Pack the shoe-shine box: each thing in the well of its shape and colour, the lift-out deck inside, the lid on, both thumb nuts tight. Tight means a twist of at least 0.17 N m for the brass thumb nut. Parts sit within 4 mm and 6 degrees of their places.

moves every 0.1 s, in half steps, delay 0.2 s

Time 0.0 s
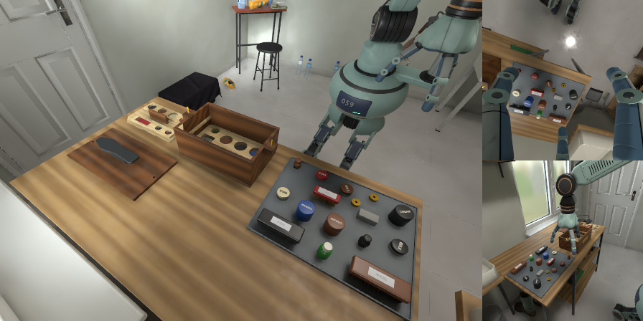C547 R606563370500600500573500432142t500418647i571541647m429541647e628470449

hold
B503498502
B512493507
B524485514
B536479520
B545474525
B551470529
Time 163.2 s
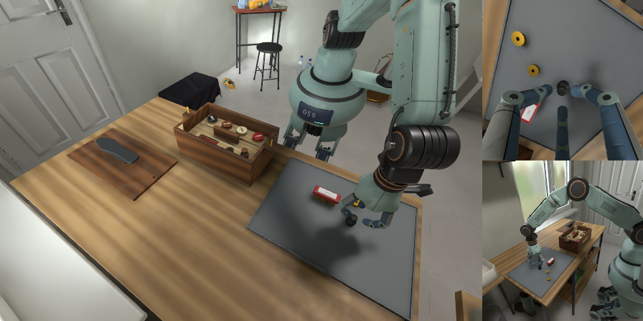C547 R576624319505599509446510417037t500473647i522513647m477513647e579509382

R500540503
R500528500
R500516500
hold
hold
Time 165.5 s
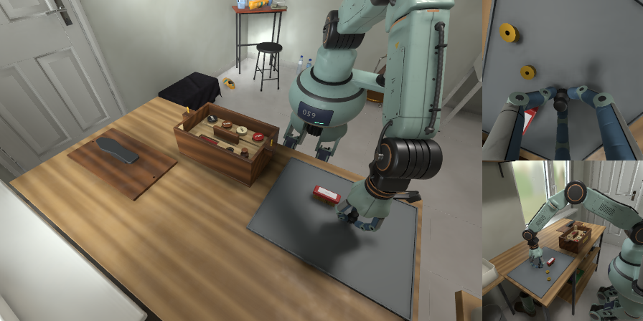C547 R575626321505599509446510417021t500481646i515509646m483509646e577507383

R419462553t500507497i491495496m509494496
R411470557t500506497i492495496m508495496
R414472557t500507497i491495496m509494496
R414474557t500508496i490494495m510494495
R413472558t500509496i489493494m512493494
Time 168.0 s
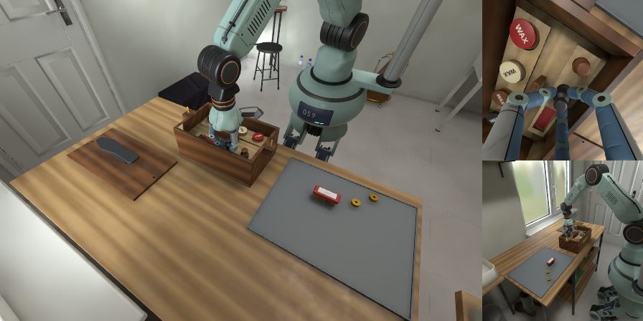C547 R492613375505599509447511416021t500480646i515508646m483509646e540496412

R502502499
R502506499500498500500
R500508497
R500510497
R502510499
R500510500
R500508500
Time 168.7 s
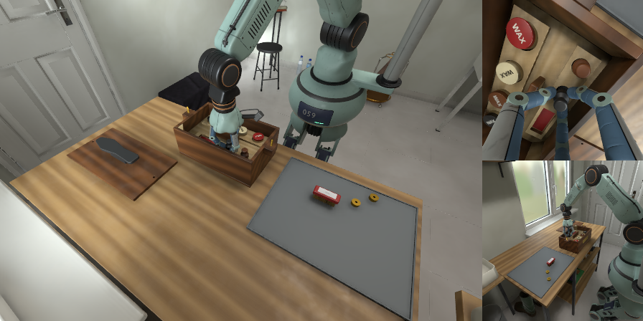C547 R492615375505599509447511416021t500480646i515508646m483509646e540497411

hold
hold
Rt500495500i503502500m497502500
Rt500496499
hold
Rt500496499i503502499m497502499
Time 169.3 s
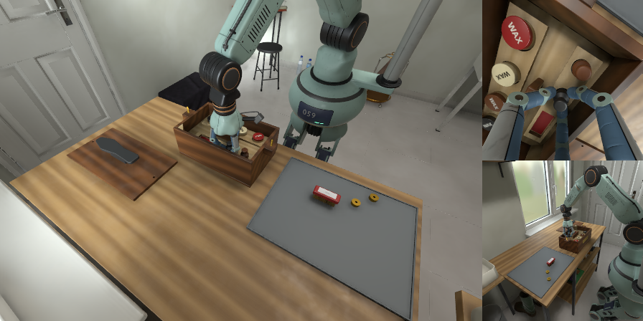C547 R492616375505599509447511416024t500478646i516508646m482509646e539497411

Rt500495501
Rt500495502i504502500m497502499
Rt500499502i504502501m496503500
Rt500503502i506503502m495504502
Ri506504502m495505502
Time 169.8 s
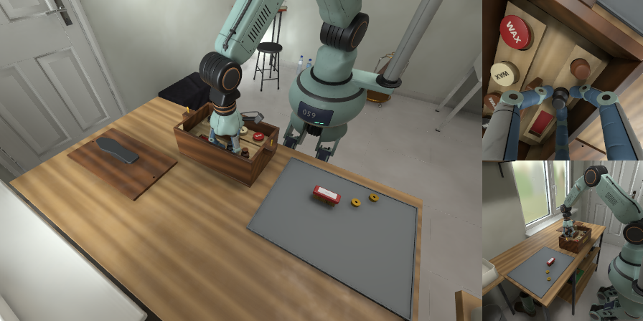C547 R492616375505599509447511416032t500474646i520511646m478510645e540497411

Rt500504501i505504502m496505502
R499502498t500501499i505504501m497505501
Rt500499499m499504501
R499500498i504504501m500504501
R497482497m502503501
R499458496i501502501m503501500
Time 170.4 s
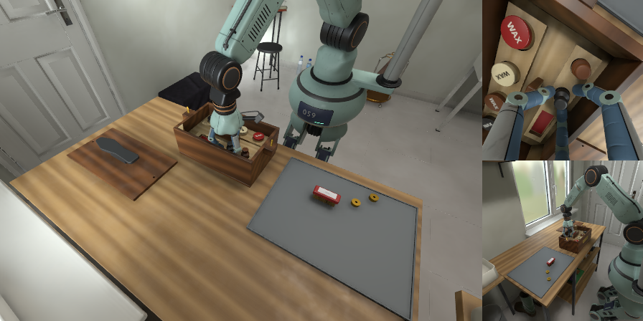C547 R492616375505599509447510416036t500477647i524513646m475513647e540497411

R503428495i497500500m504499499
R515414492500500500500i496498499m502497499
R537422481498500501500t500499500i497498499m500498500
R547450478m499499500
R529478485i500499500m499500500
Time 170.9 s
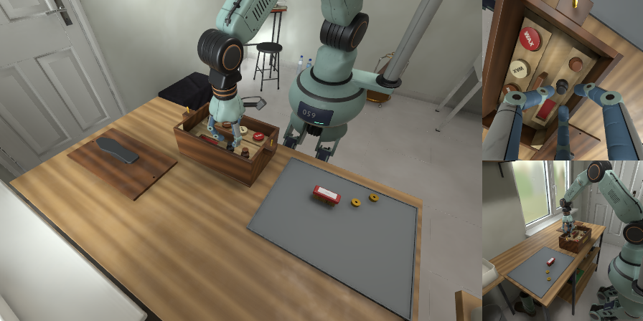C547 R494600373505600509447510416035t500476647i523514647m478513646e547488416

hold
hold
R506482498500500500500t500491500i506503500m493504500
R519468491t500490500i507504500m492504500
R544484477498500501500
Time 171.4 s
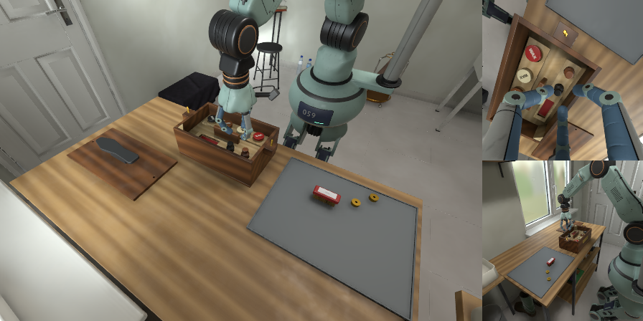C547 R499596371505600508447510416036t500475647i523513647m477513646e550486416

R569510466498500501500t500496500m497502500
R581526458496500501500
R584532456496500501500
R585532457496500501500
R586532456
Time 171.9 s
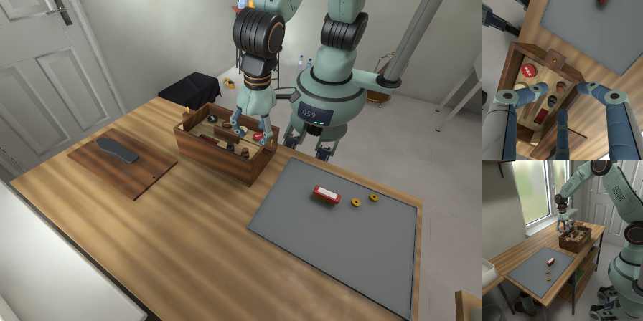C547 R515596363503600506447507415053t500465647i530517647m470517647e558483414

R585532457497500500500
R582534457496500501500
R582532457496500501500
R585532457496500501500
R585532457496500501500
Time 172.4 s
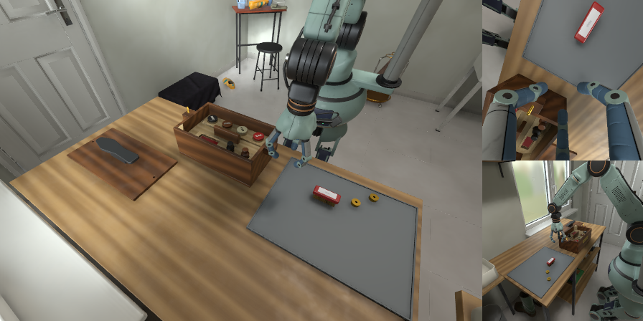C547 R538605351501600504447504415053t500465647i530517647m470517647e566485407

R582534457
R573538462496500498500
R563542469494500500500
R539542481
R515534492
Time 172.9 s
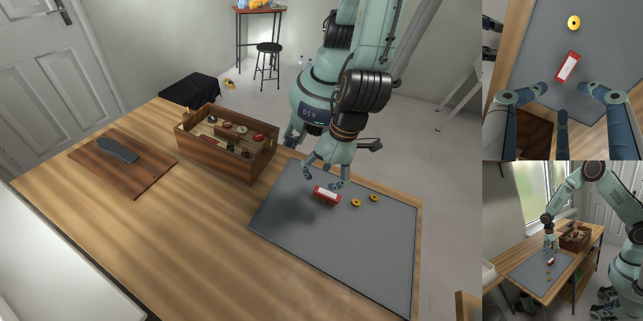C547 R559615340500600501447501415053t500465647i530517647m470517647e573491398

R503520497
R500508500
hold
hold
hold
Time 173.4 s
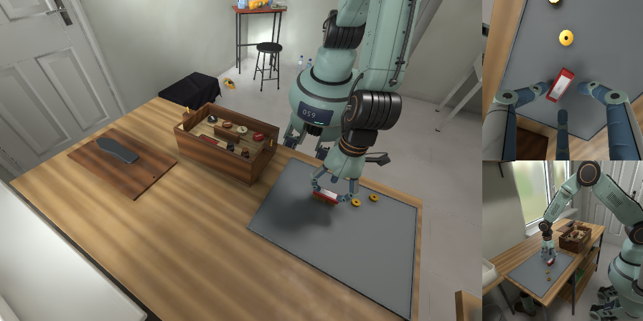C547 R563621338500600500447500415053t500465647i530517647m470517647e573493395

R498518501
R497536503
R498540501
R500532500
R500518500500500500500
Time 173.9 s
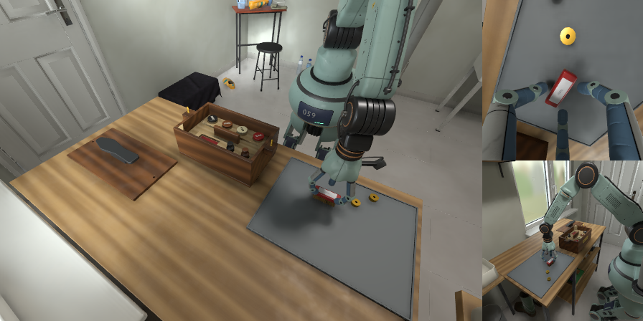C547 R563627338500600500447500415053t500465647i530517647m470517647e573497392

hold
R500502500
hold
hold
hold
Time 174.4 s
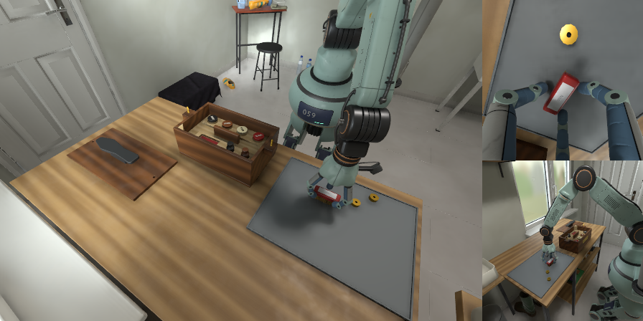C547 R563629338500600500447500415053t500465647i530517647m470517647e572498391

Rt500505501
hold
Rt500506501
Rt500508500
Rt500508499
Rt500509499
Rt500508498
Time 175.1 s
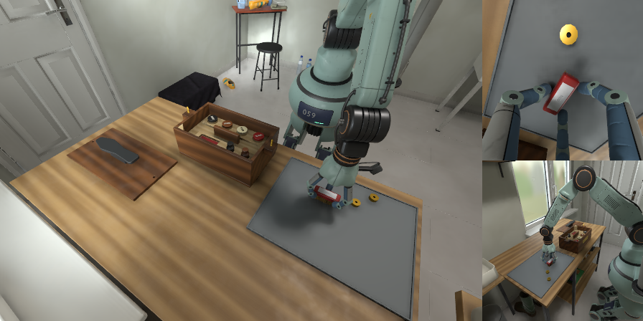C547 R563629338500600500447500415048t500474648i530517647m470517647e572498391

Rt500509498
Rt500510497
Rt500511497
Rt500511496
hold
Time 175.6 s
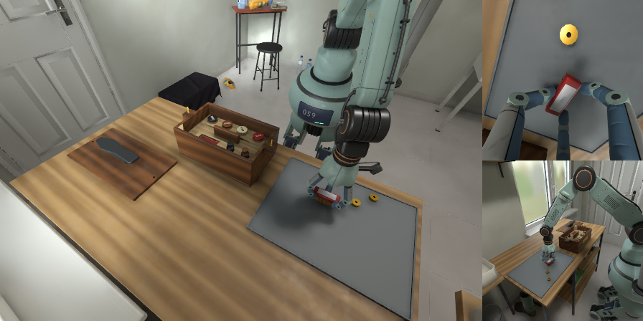C547 R563629338500600500447500415045t500480647i530520647m470520647e572498391

R500496500t500509495
R500476500
R500452500
R500428500
R497408503
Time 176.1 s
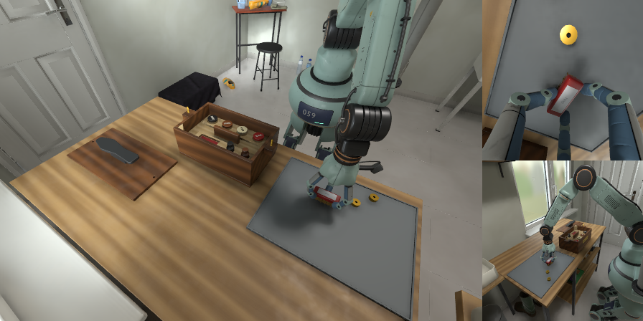C547 R563626338500600500447500415045t500482646i530522647m470522647e573495393

R484402509
R466408519
R441428530
R424454540501500502500
R413478547
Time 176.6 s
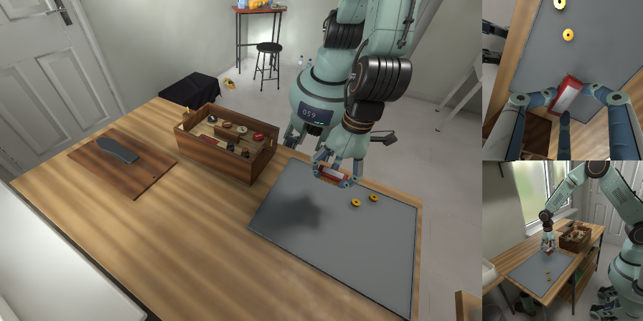C547 R558602341500600499447500415045t500482646i530522647m470522647e573483407

R409492551
R406496551
R406496551498502501500
R406498551
R409500551500500503500
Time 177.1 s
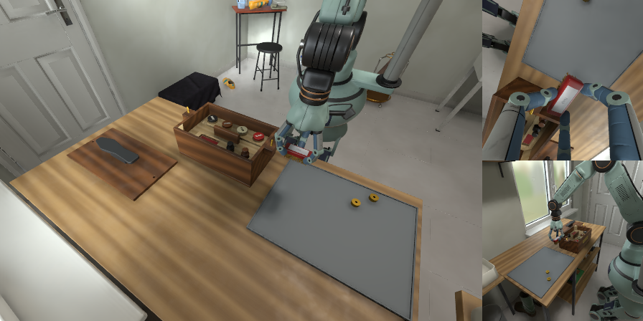C547 R533597354500600499447499415045t500482646i530522647m470522647e565480415

R406500551
R406498551
R408496549
R408498549500502503500
R406498551
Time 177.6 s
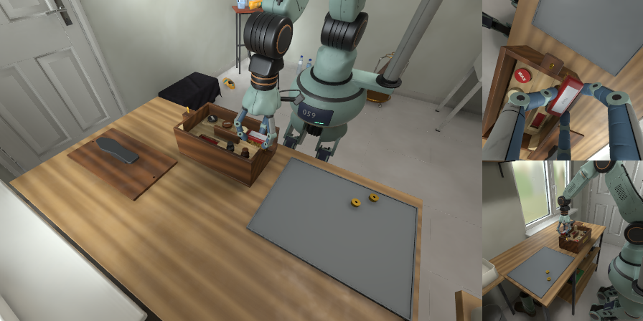C547 R508597368499600499447498415045t500482646i530522647m470522647e555481419

R406498553
R409500551500500503500
R412508548
R428530539
R446552529
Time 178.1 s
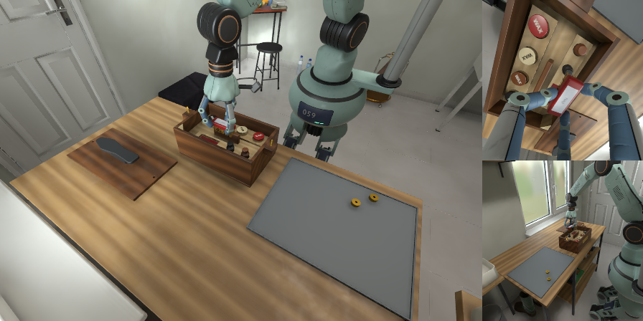C547 R483596382498600498446497416045t500482646i530522647m470522647e543486423

R471554515
R490542504498500501500
R501524502
hold
R500500500
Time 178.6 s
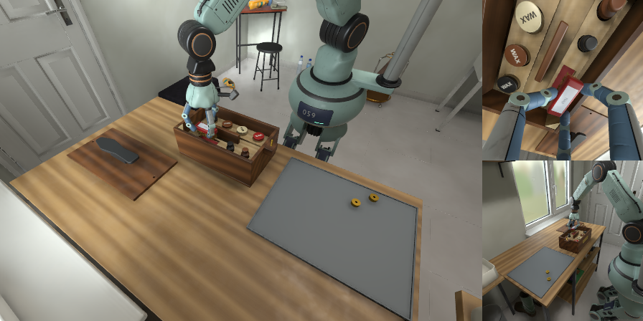C547 R473608387498600498446497416045t500483646i530522647m470522647e535493422

hold
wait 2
R501502502
R501506502497500500500
R501508504496498501500
R501508504496498501500
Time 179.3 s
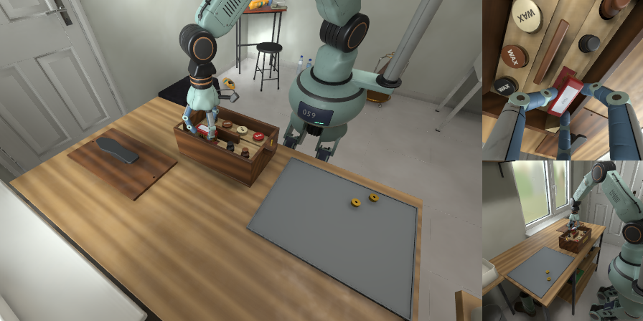C547 R473608387498600497446496416045t500483646i530522647m470522647e535493422

R503508503496498501500
R501510502
R501510502
R500510500
R500508500
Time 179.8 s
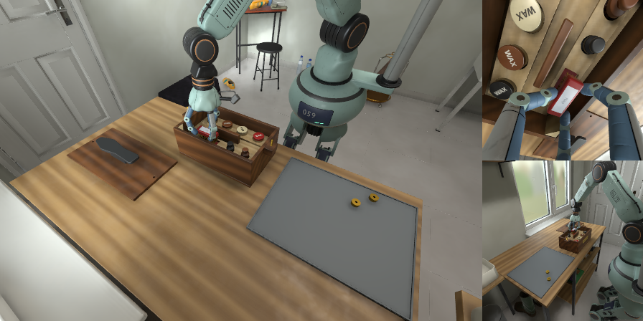C547 R473611388497600494447493415045t500483646i530522647m470522647e535493422

R500508500
R500506500
R500504500
hold
hold
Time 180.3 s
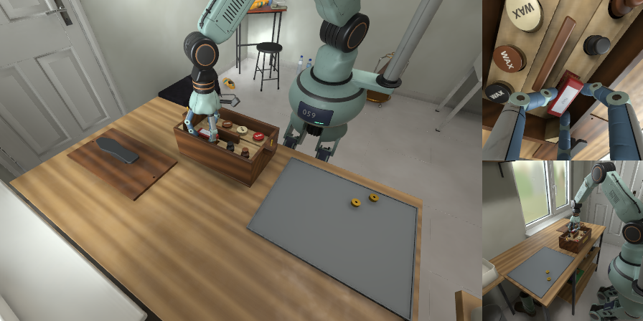C547 R473613388497600494447493415045t500483646i530522647m470522647e534494422

Rt500497500i507504500m493504500
Rt500496500i508505501m492505501
Rt500495500i509505501m491505501
Rt500498500i509505501m491505501
Rt500501500i507502499m493502499
Rt500502501i506501499m493501499
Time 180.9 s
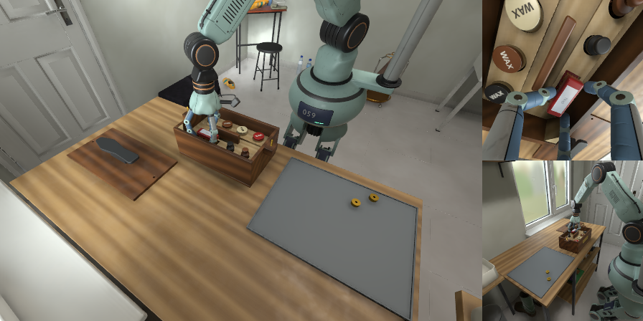C547 R473613388497600494447493415060t500478646i538527648m462527648e534494422

Rt500502501i504501499m494500499
Rm495501499
Ri501500500m498501500
Rm500501500
Rt500499500m501500500
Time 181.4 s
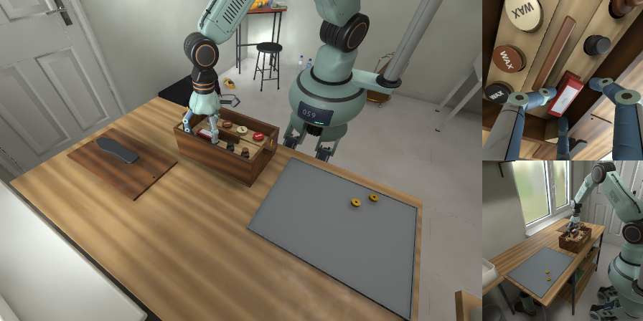C547 R473613388497600494447493415069t500480647i545529647m453528647e534494422

hold
R500496500m501500500
R500474500
R500448500i501499500
R500424500m500499500
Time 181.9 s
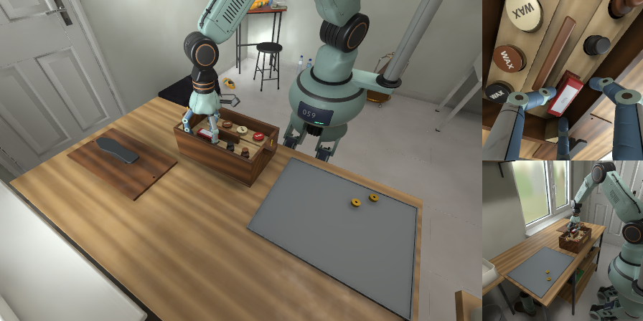C547 R473611388497600494447493415070t500479647i546529647m453529647e535493423

R500414500
R500426500
R500450500m500499500
R499476498
R497490500
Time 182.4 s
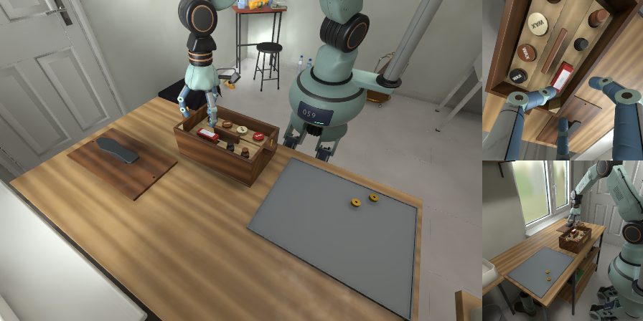C547 R474592388497600494447493415070t500479647i546528647m453528647e542485427

hold
hold
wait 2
B500496500
B500492500
B500488500
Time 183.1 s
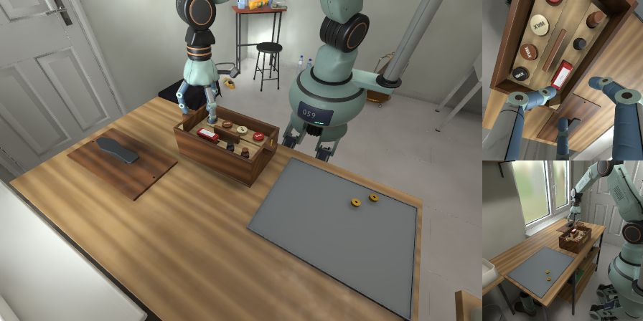C547 R473591388497600494447493415070t500479647i546528647m453527647e542485427

B500484499
B500480499
B500476499
B500473500
B500471500
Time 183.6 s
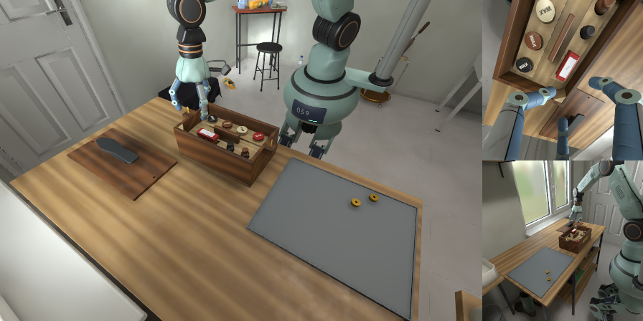C547 R465591394497600494447493415070t500479647i546528647m453527647e534485432

B500468499
R500500500 B500466499
B500464499
B500462499
B500462499
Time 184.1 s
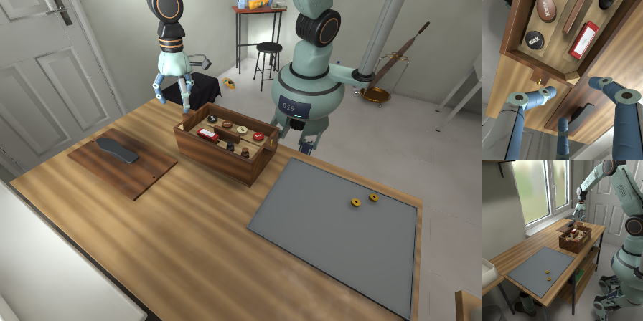C547 R450591403497600494447493416070t500479647i546528647m453527647e519485442

B500462499
B500462499
B500462499
B500464499
B500465499
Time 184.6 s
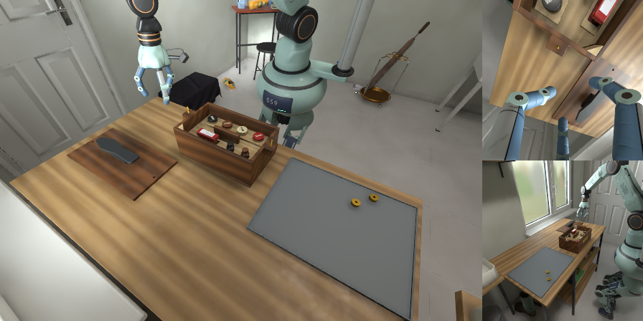C547 R432591415497600494447493416070t500479647i546528647m453527647e501485453

B500467499
B501470500
B501473500
B500475499
B500478499
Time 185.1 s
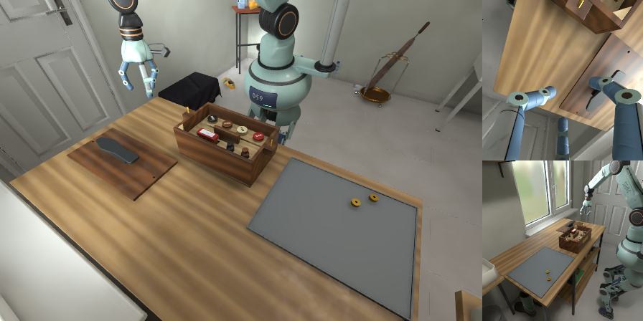C547 R417591424497600494446493416070t500479647i546528647m453527647e486485462

B500482500
B500486500
B500491500
B500495500
hold
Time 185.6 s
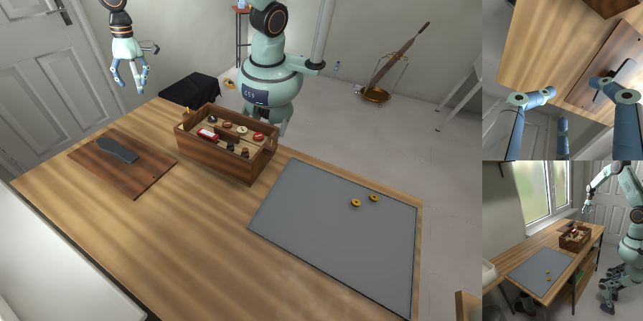C547 R409591429497600494446493416070t500479647i546528647m453527647e479485467

hold
hold
R500498500
hold
hold
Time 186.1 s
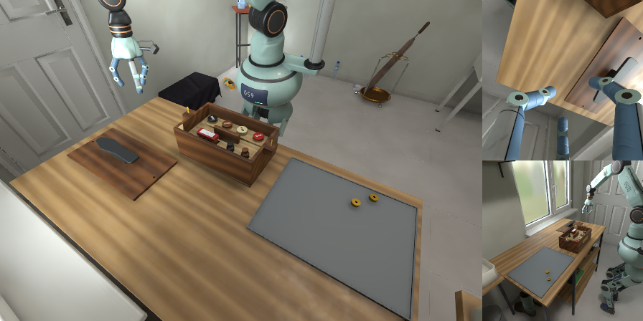C547 R409591430497600494446493416070t500479647i546528647m453527647e479485467

hold
B503500500
B511501501
B518502502
B515501502
hold
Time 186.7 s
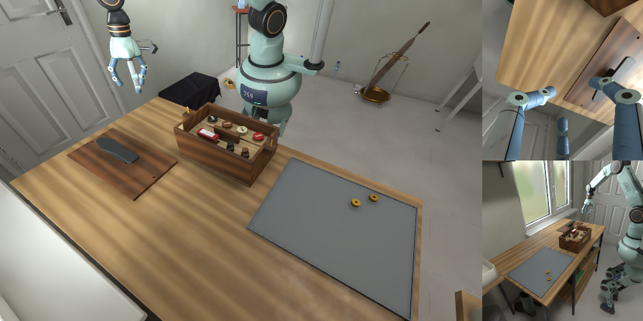C547 R408590426497600494447493416070t500479647i546528647m453527647e477485464

hold
hold
hold
hold
hold
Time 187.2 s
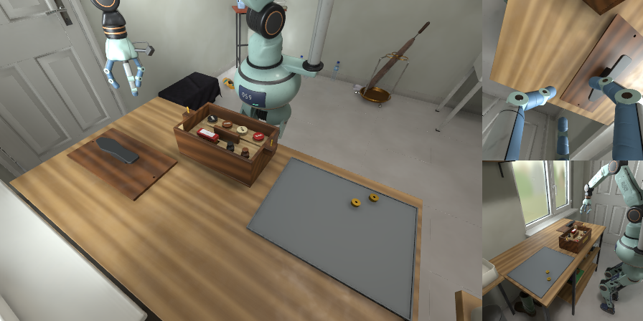C547 R407590424497600494447493416070t500479647i546528647m453527647e476485462

hold
R495512483t500485501i491494500m509494500
R488526460502498499500t500472500i497497500m504498500
R481540436t500474500
R475546423503496500500t500484499
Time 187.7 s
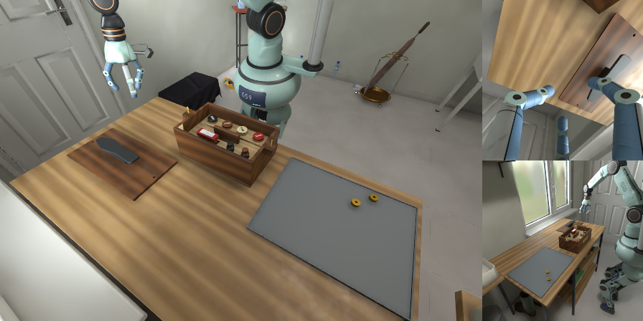C547 R406593420497600494447494415071t500466648i542524647m458524647e474488460

R474552416504496499500
R474554413504496499500m499500500
R474556413502496499500
R474556413500496500500
R474552416500496500500
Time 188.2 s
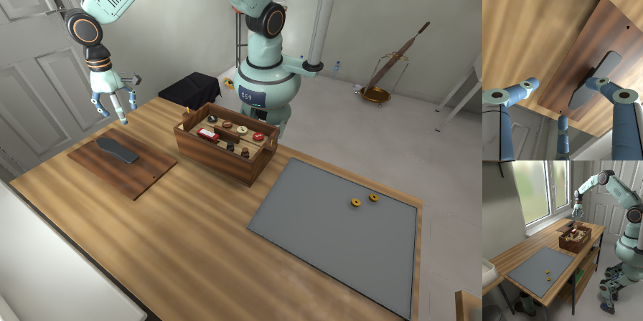C547 R399607398499600498450498413083t500450647i543524647m457525647e464508445

R477546422503496500500
R483536441
R488526462
R494512481
R496504493
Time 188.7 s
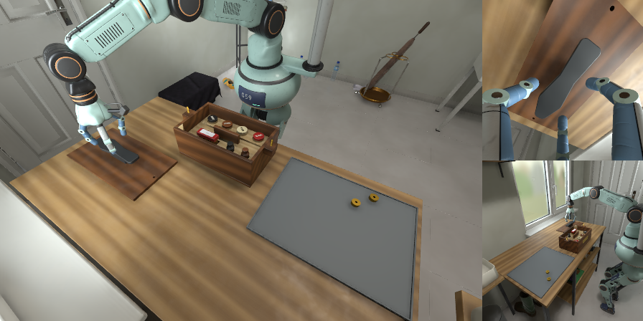C547 R394618381500600500452500412083t500450647i543524647m457525647e458534435

hold
hold
R500500500
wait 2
R501522504500498497500
R502546509
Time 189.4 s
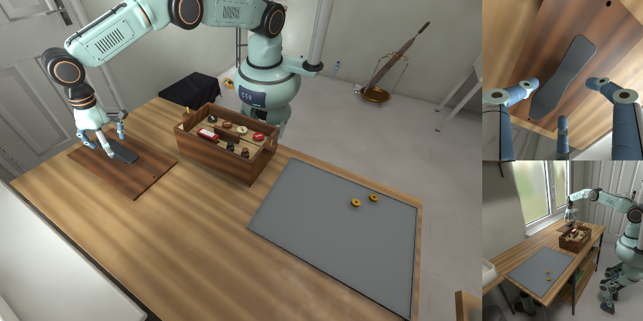C547 R393618380500600500452500412083t500450647i543524647m457525647e458536435

R502554506500498500500
R500542500
R500526500
R500510500
hold
